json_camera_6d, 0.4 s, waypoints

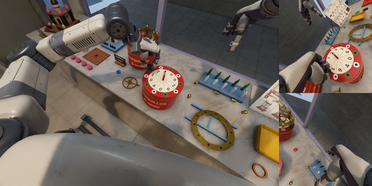R 341 -202 417, 0 55 84, 26 -81 53, 96, tips 15 -12 123, 21 106 124, 4 106 125, -13 107 122, -28 104 102. L 45 -124 494, 3 53 85, -94 31 -16, 14, tips 15 -33 124, 24 -61 126, 6 -62 125, -10 -43 56, -22 -42 51. Camera 551, 0 -54 -84
{"right": {"position": [0.341, -0.202, 0.417], "rotation": [-0.966, -0.218, 0.142, 0.260, -0.809, 0.527], "gripper": 0.096, "thumb": [0.015, -0.012, 0.123], "index": [0.021, 0.106, 0.124], "middle": [0.004, 0.106, 0.125], "ring": [-0.013, 0.107, 0.122], "little": [-0.028, 0.104, 0.102]}, "left": {"position": [0.045, -0.124, 0.494], "rotation": [0.344, 0.790, -0.508, -0.938, 0.307, -0.159], "gripper": 0.014, "thumb": [0.015, -0.033, 0.124], "index": [0.024, -0.061, 0.126], "middle": [0.006, -0.062, 0.125], "ring": [-0.010, -0.043, 0.056], "little": [-0.022, -0.042, 0.051]}}

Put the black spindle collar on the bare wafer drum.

{"right": {"position": [0.341, -0.202, 0.417], "rotation": [-0.966, -0.218, 0.141, 0.260, -0.809, 0.527], "gripper": 0.096, "thumb": [0.015, -0.012, 0.123], "index": [0.021, 0.106, 0.124], "middle": [0.004, 0.106, 0.125], "ring": [-0.013, 0.107, 0.122], "little": [-0.028, 0.104, 0.102]}, "left": {"position": [0.113, -0.110, 0.463], "rotation": [0.180, 0.826, -0.535, -0.983, 0.168, -0.071], "gripper": 0.000, "thumb": [0.017, -0.042, 0.122], "index": [0.023, -0.055, 0.124], "middle": [0.006, -0.058, 0.123], "ring": [-0.010, -0.043, 0.056], "little": [-0.021, -0.042, 0.051]}}
